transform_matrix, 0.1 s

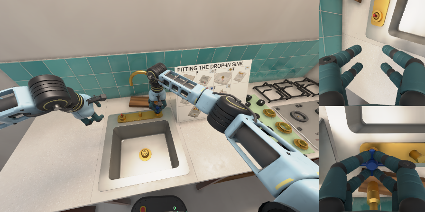R 560 -11 947, -1 0 -100, -13 99 0, 2, tips 19 -9 130, 19 10 130, -19 9 130, -19 -9 130. L 454 253 1055, 46 2 -89, -85 -30 -44, 34, tips 18 25 131, 19 -25 131, -19 -25 131, -19 25 131. Base. Head -3 48. Camera 132 -2 1443, 66 -3 -75, -5 -100 0
right matrix: -0.992 -0.128 -0.010 0.560 -0.128 0.992 0.002 -0.011 0.010 0.004 -1.000 0.947; gripper: 0.002; thumb: 0.019 -0.009 0.130; index: 0.019 0.010 0.130; middle: -0.019 0.009 0.130; ring: -0.019 -0.009 0.130
left matrix: 0.278 -0.846 0.455 0.454 -0.953 -0.301 0.023 0.253 0.117 -0.441 -0.890 1.055; gripper: 0.034; thumb: 0.018 0.025 0.131; index: 0.019 -0.025 0.131; middle: -0.019 -0.025 0.131; ring: -0.019 0.025 0.131
base: 0.000 0.000 0.000
head: -0.046 0.843

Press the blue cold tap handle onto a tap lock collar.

right matrix: -0.992 -0.128 -0.011 0.561 -0.128 0.992 0.003 -0.011 0.010 0.004 -1.000 0.950; gripper: 0.000; thumb: 0.019 0.003 0.125; index: 0.019 -0.007 0.122; middle: -0.019 -0.007 0.122; ring: -0.019 0.008 0.122
left matrix: 0.278 -0.846 0.456 0.454 -0.954 -0.300 0.024 0.253 0.117 -0.441 -0.890 1.055; thumb: 0.019 0.025 0.132
